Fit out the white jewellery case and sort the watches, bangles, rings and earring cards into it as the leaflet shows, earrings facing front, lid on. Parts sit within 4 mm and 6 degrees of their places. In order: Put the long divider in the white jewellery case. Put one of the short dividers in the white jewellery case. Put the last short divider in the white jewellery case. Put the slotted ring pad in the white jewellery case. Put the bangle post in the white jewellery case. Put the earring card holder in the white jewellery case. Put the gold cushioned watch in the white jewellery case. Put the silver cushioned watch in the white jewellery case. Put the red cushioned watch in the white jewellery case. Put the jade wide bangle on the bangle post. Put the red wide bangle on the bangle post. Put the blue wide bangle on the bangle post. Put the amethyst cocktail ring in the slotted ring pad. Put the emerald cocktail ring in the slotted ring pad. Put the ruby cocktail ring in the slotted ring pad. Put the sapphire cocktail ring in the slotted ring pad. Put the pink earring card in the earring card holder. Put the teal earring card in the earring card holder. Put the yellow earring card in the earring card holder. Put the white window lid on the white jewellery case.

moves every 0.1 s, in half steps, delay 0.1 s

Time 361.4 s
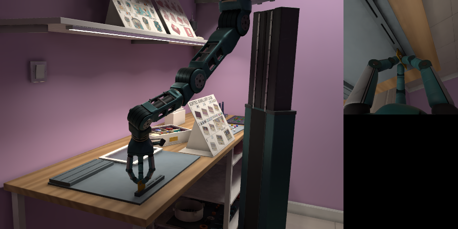C509 R470597532502600499509499400006t500489653i509505653m490506653e513512558

Rt500499500i499500499m505497500
R500502500m505497500
R500502500t500503499i495497498m502499499
Rt500508497i490494495m506496495
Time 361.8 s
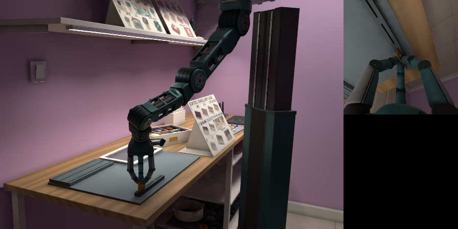C509 R471597532502600499509499400004t500489653i510506653m493504654e513511557

Rt500511495i485491492m511494492
Rt500512494i483490489m514492490
hold
Ri483490490m513493492
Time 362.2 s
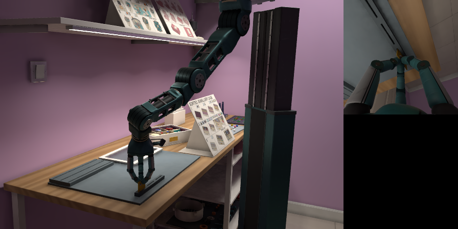C509 R471597532502600499509499400000t500493652i508505653m494504652e513511557

hold
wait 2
R500480500
R500462500
R500456503495496504500
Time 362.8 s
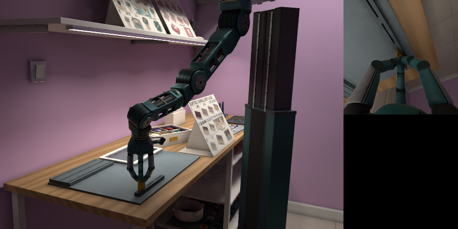C509 R470594532502600499509499400000t500493652i508505653m494504652e515515560

R501458506489492509500
R503462510483486517500
R504462515480482525500
R504452532483480527500
